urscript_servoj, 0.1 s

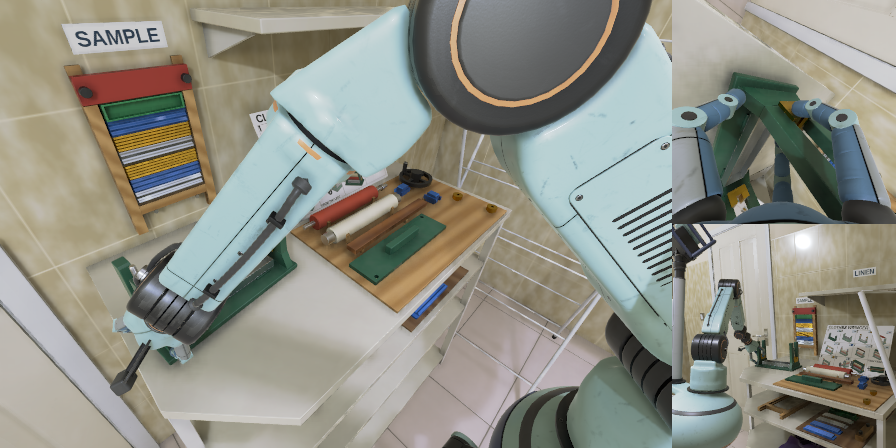R joints -41 34 101 -90 25 113, 528 359 71, 65 10 -75, 75 8 66, 50, tips 0 -56 146, 20 7 146, -20 8 146. Torso joints 266. Base. Camera 102 371 524, 57 -56 -60, -68 -73 3
servoj([-0.7116, 0.5990, 1.7667, -1.5646, 0.4283, 1.9692])
rq_move(165)
set_thumb([0.000, -0.056, 0.146])
set_index([0.020, 0.007, 0.146])
set_middle([-0.020, 0.008, 0.146])
set_torso([0.266])
set_base([0.000, 0.000, 0.0000])

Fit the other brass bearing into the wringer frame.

servoj([-0.7088, 0.6004, 1.7677, -1.5748, 0.4220, 1.9731])
rq_move(190)
set_index([0.020, 0.007, 0.147])
set_middle([-0.019, 0.008, 0.146])
